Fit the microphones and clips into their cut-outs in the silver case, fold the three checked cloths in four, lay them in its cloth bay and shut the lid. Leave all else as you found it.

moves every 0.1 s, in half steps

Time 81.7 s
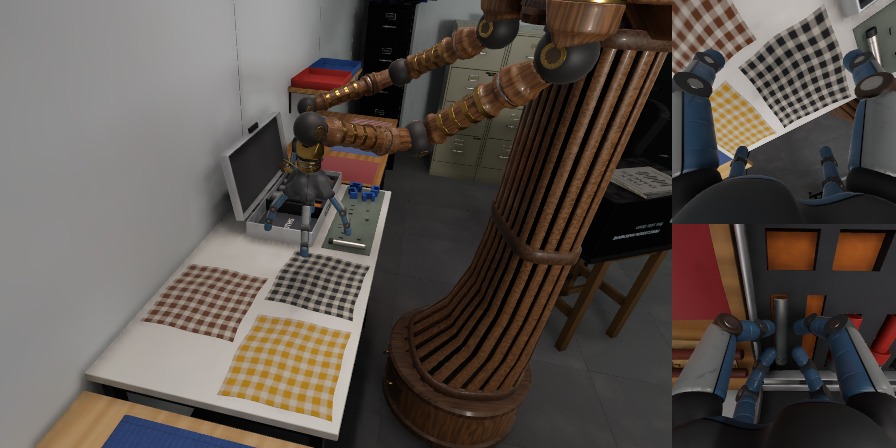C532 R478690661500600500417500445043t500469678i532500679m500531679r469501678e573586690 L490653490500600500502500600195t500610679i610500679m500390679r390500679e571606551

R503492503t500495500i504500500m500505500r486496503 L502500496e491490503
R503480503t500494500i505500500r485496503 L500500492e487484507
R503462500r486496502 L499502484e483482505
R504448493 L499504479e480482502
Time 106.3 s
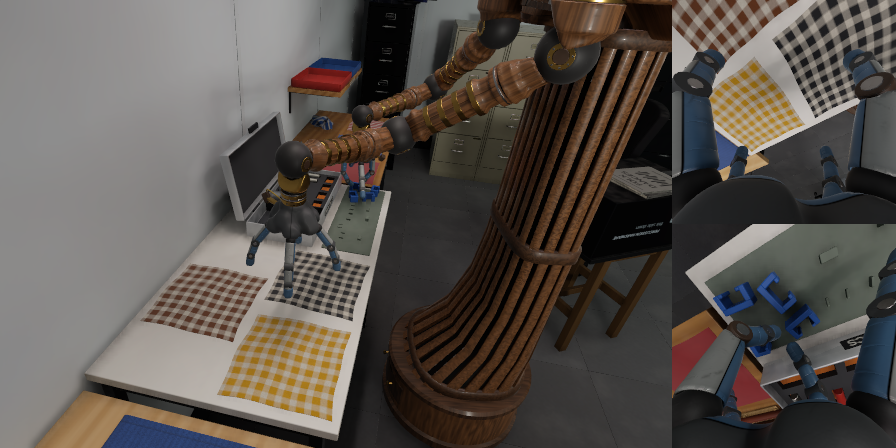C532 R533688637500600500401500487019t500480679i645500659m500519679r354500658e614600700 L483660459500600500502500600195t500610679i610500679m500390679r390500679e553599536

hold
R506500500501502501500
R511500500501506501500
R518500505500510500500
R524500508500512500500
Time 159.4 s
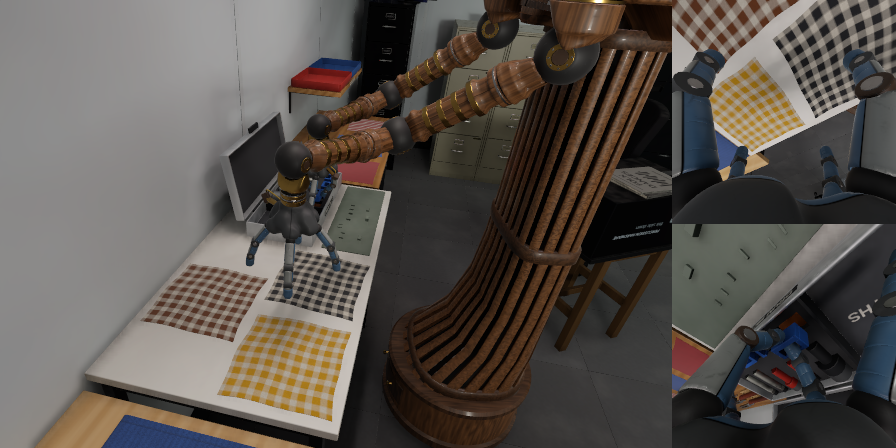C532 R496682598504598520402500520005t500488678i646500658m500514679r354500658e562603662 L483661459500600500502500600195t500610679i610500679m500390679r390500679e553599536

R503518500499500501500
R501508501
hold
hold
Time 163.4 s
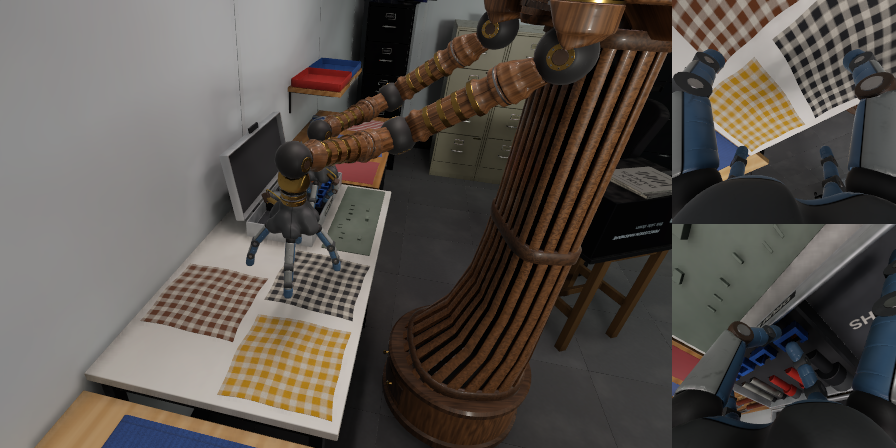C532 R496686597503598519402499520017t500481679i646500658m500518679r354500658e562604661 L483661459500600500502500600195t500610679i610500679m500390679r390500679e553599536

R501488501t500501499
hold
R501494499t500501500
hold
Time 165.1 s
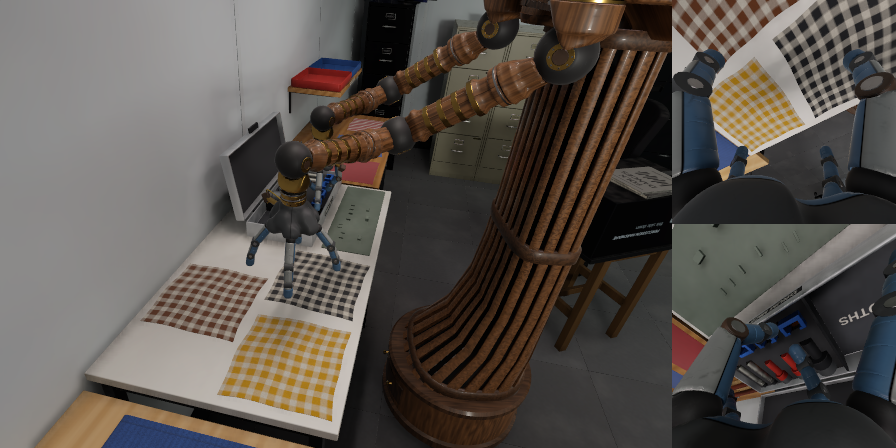C532 R497674596501598518400501502030t500475679i646500658m500525679r354500658e560598666 L483660459500600500502500600195t500610679i610500679m500390679r390500679e553599536

R518482484497464497500
R519484485497464497500e488478508
R520486484496466496500
R520490481496466496500
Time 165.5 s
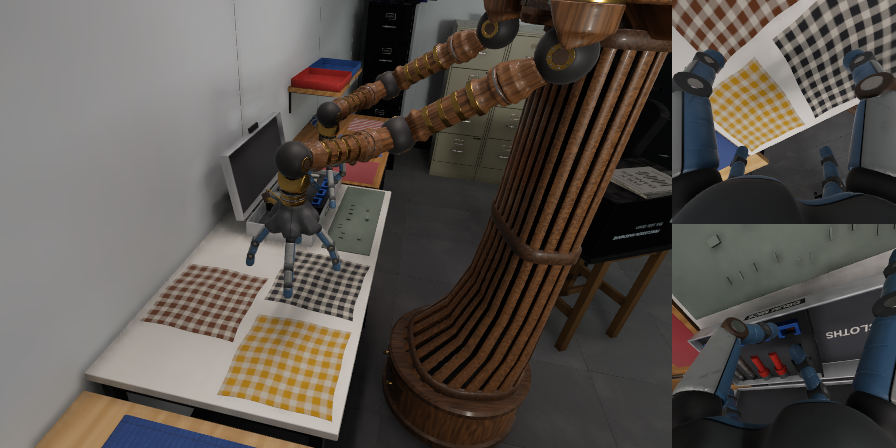C532 R500670593499599515403503475030t500475679i646500658m500525679r354500658e559594669 L483660459500600500502500600195t500610679i610500679m500390679r390500679e553599536

R522494480497464497500
R522496480497464497500
R523498481496466496500
R522498480496466496500e490486504
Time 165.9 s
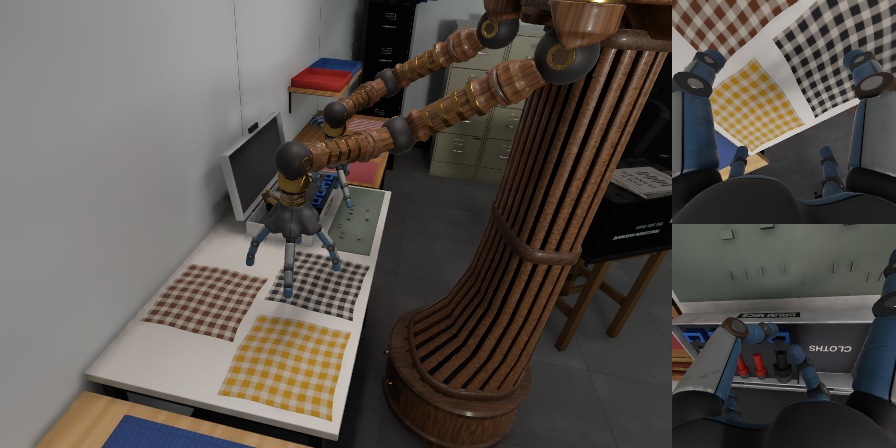C532 R505670588497599512414504449030t500475679i646500658m500525679r354500658e558592670 L483661459500600500502500600195t500610679i610500679m500390679r390500679e553599536

R520500481497466497500e489484502
R520500481497464497500e493488501
R522498480496464496500e493488501
R522500480496466496500e493490501
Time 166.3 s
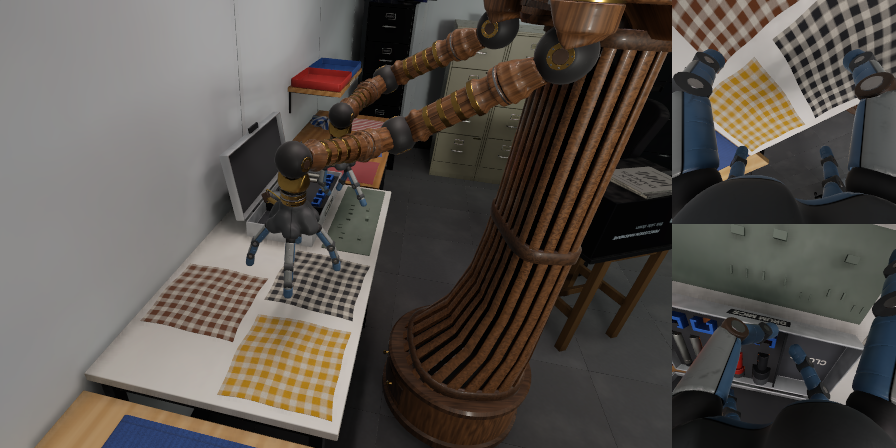C532 R509670584497600509432504427030t500475679i646500658m500525679r354500658e557589671 L483660459500600500502500600195t500610679i610500679m500390679r390500679e553599536

R522500480496466498500e492488500
R522500480496466498500
R520498481496466496500
R520498481496464496500
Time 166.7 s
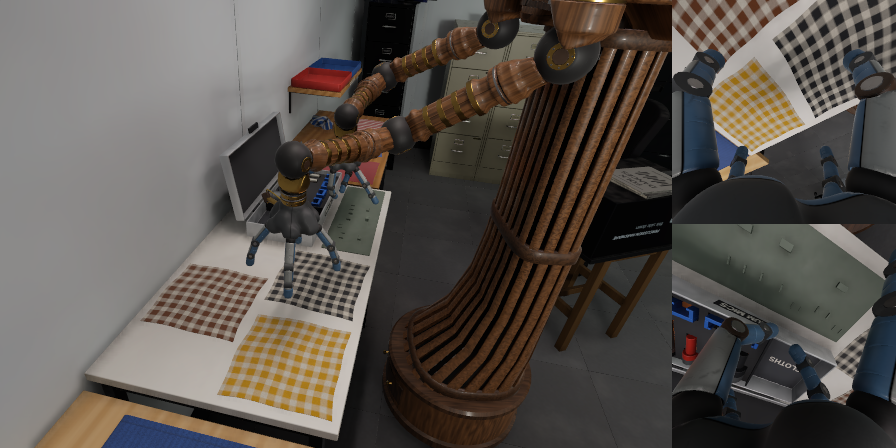C532 R513670580497600505453503412030t500475679i646500658m500525679r354500658e555586671 L483660459500600500502500600195t500610679i610500679m500390679r390500679e553599536

R523500481497464497500
R523500481497466497500
R520498481494466497500
R519498482496468498500
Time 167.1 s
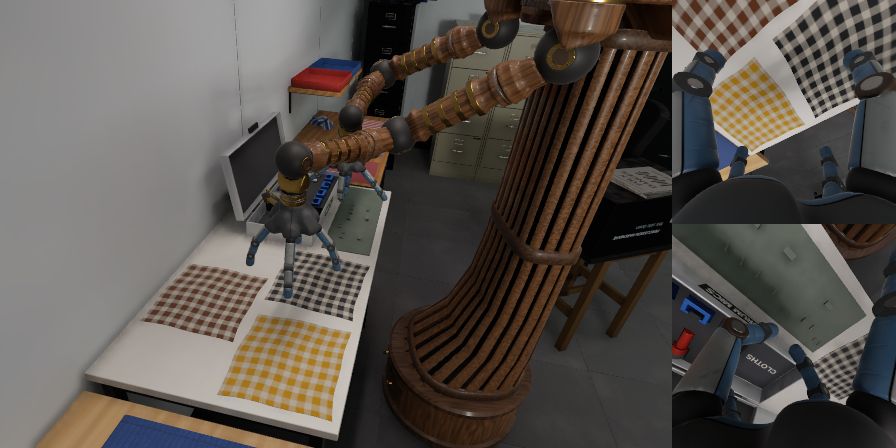C532 R518671575498600502480501402030t500475679i646500658m500525679r354500658e553584671 L483661459500600500502500600195t500610679i610500679m500390679r390500679e553599536

R518500484497472497500
R515500486497478497500
R510500490499486499500e490490495
R506498495500492500500
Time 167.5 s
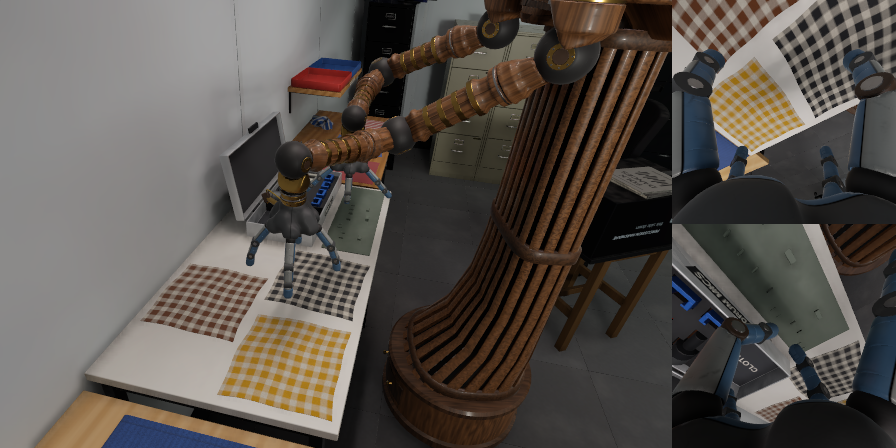C532 R521671573500600500497500400030t500475679i646500658m500525679r354500658e552582670 L483661459500600500502500600195t500610679i610500679m500390679r390500679e553599536

R503498497
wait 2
R503498500
L503498497
L502498493
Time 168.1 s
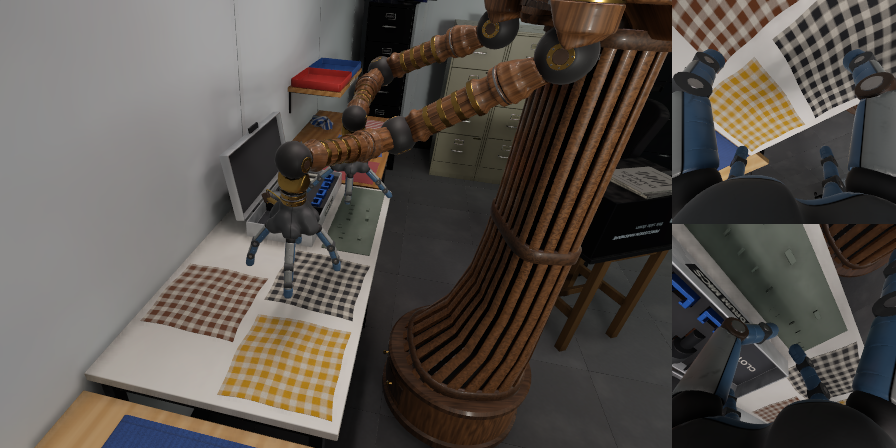C532 R521671573500600500498500400030t500475679i646500658m500525679r354500658e551582670 L483660459500600500502500600195t500610679i610500679m500390679r390500679e553599536

L503496489497502500500
L505496485497504500500
L505494482497504500500e499510484
L505492479494504500500e502514482
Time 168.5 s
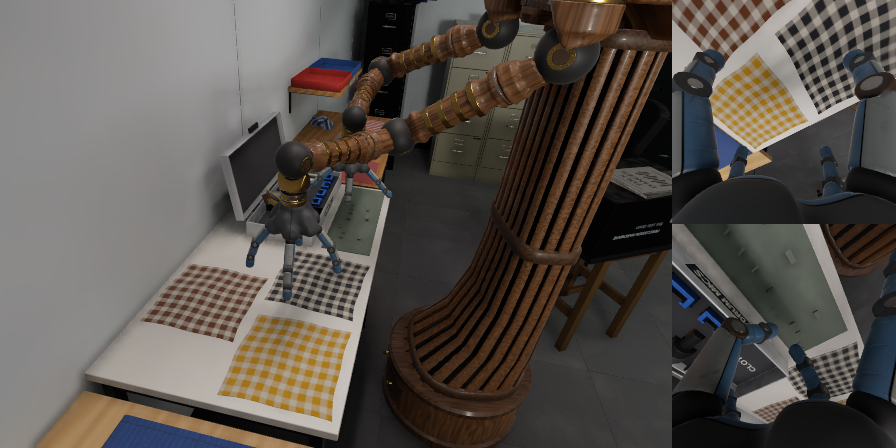C532 R521671573500600500498500400030t500475679i646500658m500525679r354500658e551582670 L484660456500600498504502600195t500610679i610500679m500390679r390500679e553601534

L507492475494504500500e502514482
L508492473494506500500e501512477
L508492471493506498500e502516476
L508490468493506498500e502518473
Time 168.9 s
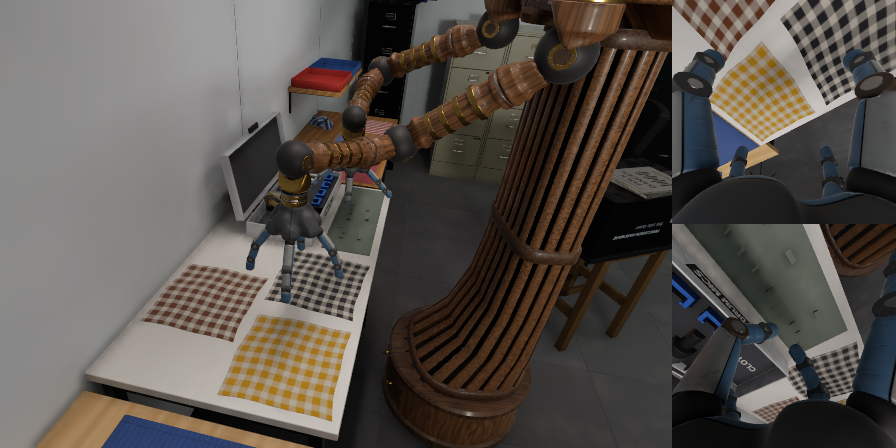C532 R521671572500600500498500400030t500475679i646500658m500525679r354500658e551582670 L485658451501600493508506599195t500610679i610500679m500390679r390500679e554604530

L511490465493508498500e504520472
L513490464492510497500e507520469
L514490462490510495500e508522468
L515490464490510495500e510524466
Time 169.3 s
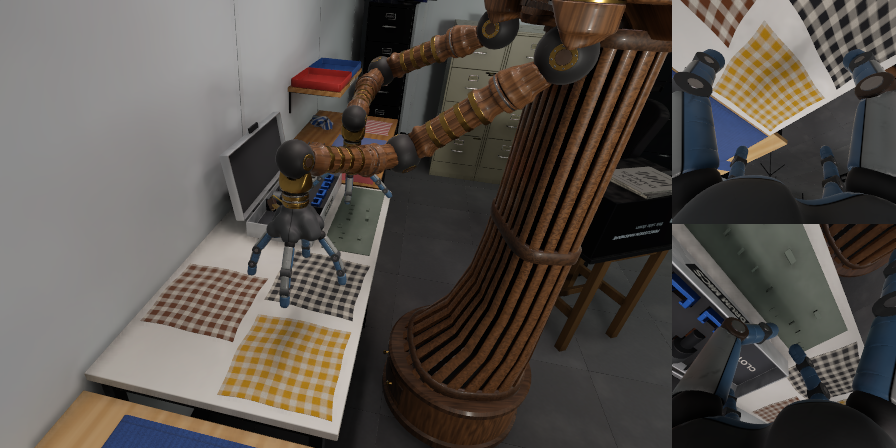C532 R521671572500600500498500400030t500475679i646500658m500525679r354500658e551582670 L487656442503599486516513598195t500610679i610500679m500390679r390500679e556609524

L517492462490512495500e514526465
L517492465490514495500e515526464
L520494465492514494500e517526462
L521496467490514493500e520528462
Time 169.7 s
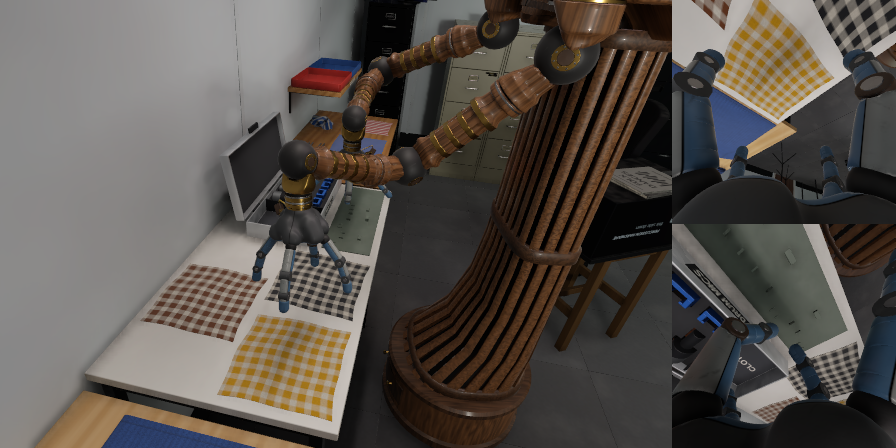C532 R521671572500600500498500400030t500475679i646500658m500525679r354500658e551582670 L490654434506598479527519594195t500610679i610500679m500390679r390500679e560616516

L521498470489516491500e523528463
L522500474492518491500e525528460
L519502479493518493500e527528458
L515504484492518494500e527528461
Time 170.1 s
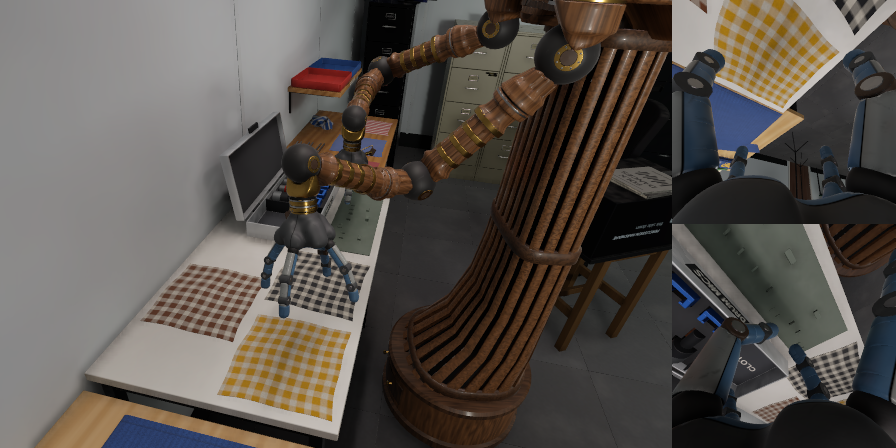C532 R521671572500600500498500400030t500475679i646500658m500525679r354500658e551582670 L495654428509595471540523589195t500610679i610500679m500390679r390500679e567622508

L506506492493518496500e525524463
L496508501499518499500e524520464
L485510511501518501500e522518465
L474512522504518507500e521516467
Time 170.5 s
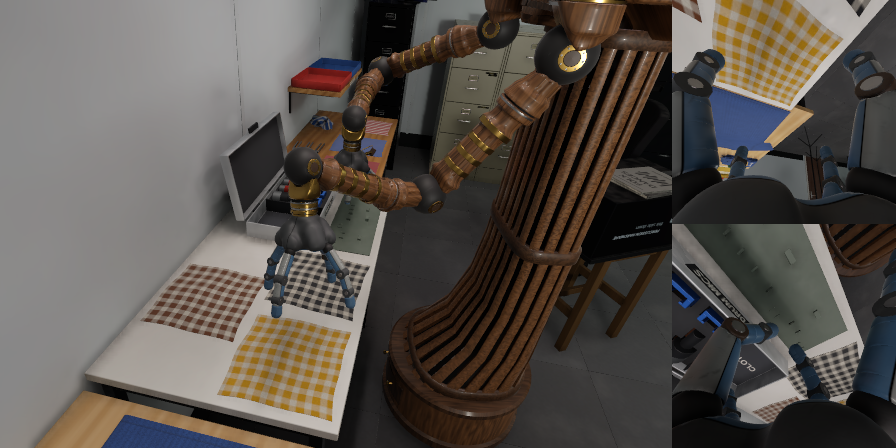C532 R521671572500600500498500400030t500475679i646500658m500525679r354500658e551582670 L493656428506594467553525581195t500610679i610500679m500390679r390500679e573628500

L465512533507518510500e519512471
L459512544509518513500e516510474
L453514555512518516500e514508474
L451514565516518518500e512508475
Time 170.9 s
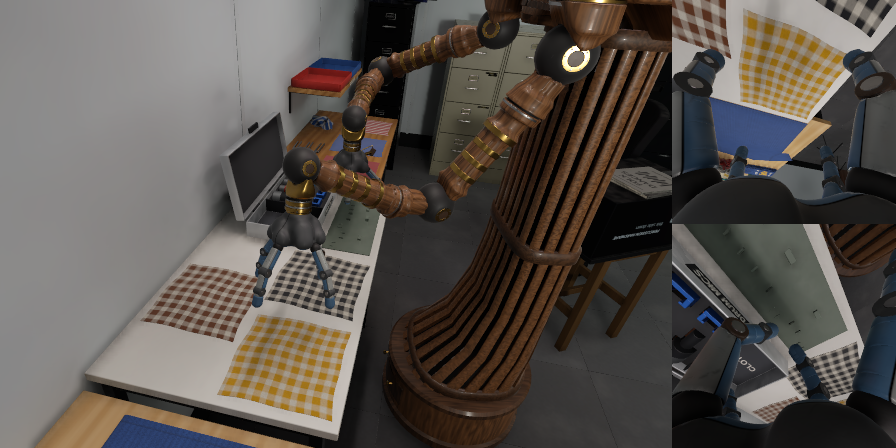C532 R521671572500600500498500400030t500475679i646500658m500525679r354500658e551582670 L484660437494596473561525575195t500610679i610500679m500390679r390500679e577631494

L455514572521518516500e512506475
L463518581522518515500e512506475
L470520588525518512500e515508478
L477522595527518511500e515508478
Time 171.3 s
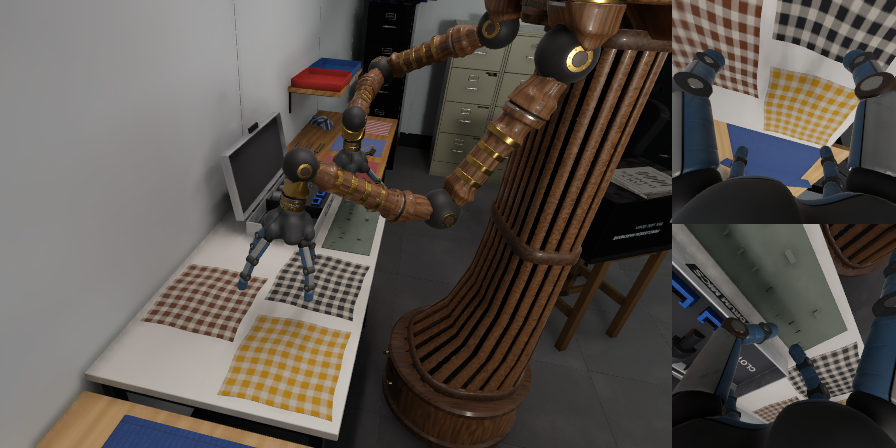C532 R521671572500600500498500400030t500475679i646500658m500525679r354500658e551582670 L474664456483598489569520570195t500610679i610500679m500390679r390500679e581632489

L487524600527516508500e518508478
L498524606530516505500e519506479
L506524612532516503500e519506482
L517526615533516500500e519508482
